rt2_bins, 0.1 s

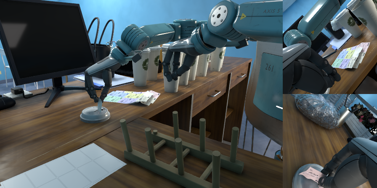R 701 -57 1024, 12 6 -99, 99 0 12, 0, tips 16 33 124, 21 46 124, 4 45 124. L 474 16 1103, 16 -30 -94, -46 82 -34, 0, tips 14 -52 118, 24 -48 125, 3 -49 125. Camera 644 595 1242, -12 -94 -30, -99 13 0

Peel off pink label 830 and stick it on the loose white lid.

0 130 128 125 128 128 128 255 128 128 128 128 128 128 128 128 128 128 128 128 128 128 128 255 128 128 127 128 128 128 128 128 128
